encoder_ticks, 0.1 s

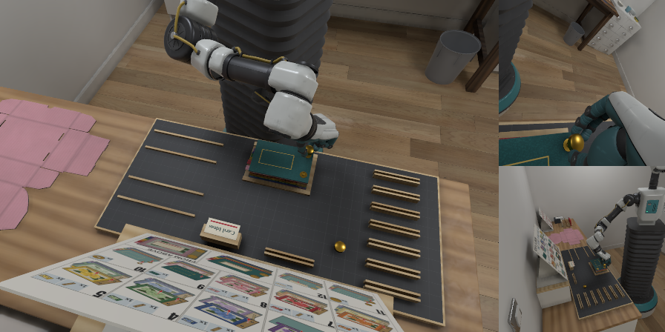R joints 9 45 97 80 -90 -73, 400 -361 89, 5 -1 -100, 16 99 -1, 17, tips 14 26 124, 24 58 126, 6 59 125, -10 43 56, -22 41 51. Torso joints 428. Base. Camera 600 -789 725, -37 38 -85, 75 66 -3
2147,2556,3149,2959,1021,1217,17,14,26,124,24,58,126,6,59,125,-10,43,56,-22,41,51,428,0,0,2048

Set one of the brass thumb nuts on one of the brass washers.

2140,2550,3148,2947,1032,1207,2,16,42,120,22,47,122,6,54,123,-10,42,56,-21,41,51,428,0,0,2048
